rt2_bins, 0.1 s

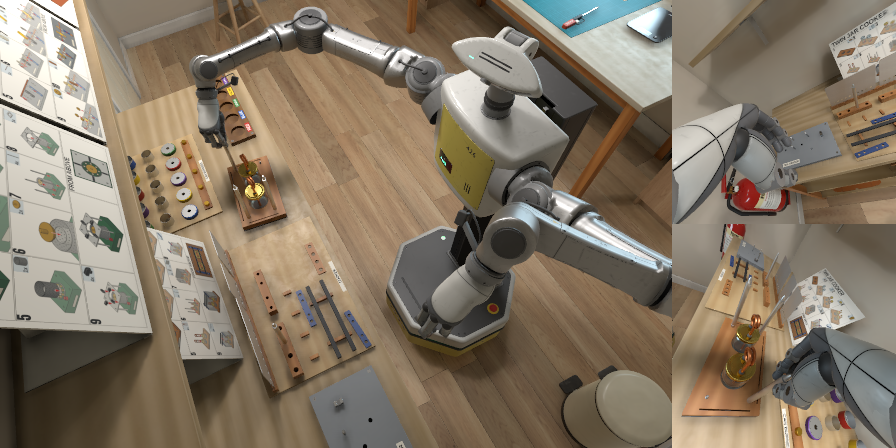R 673 -507 1031, -1 -2 -100, 48 88 -2, 3, tips 17 38 134, 26 58 136, 7 57 134, -11 43 69. L 427 360 1255, 0 0 -100, -96 -26 0, 35, tips 14 -25 134, 26 -77 136, 7 -77 135, -11 -43 71. Base. Camera 659 554 2061, -15 -50 -85, -90 42 -8

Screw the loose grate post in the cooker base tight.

0 128 128 128 128 128 92 255 128 129 128 128 127 128 128 128 128 128 128 127 128 128 128 128 128 128 169 128 128 128 128 128 128 128 128 128 128 128 128 128 128 128
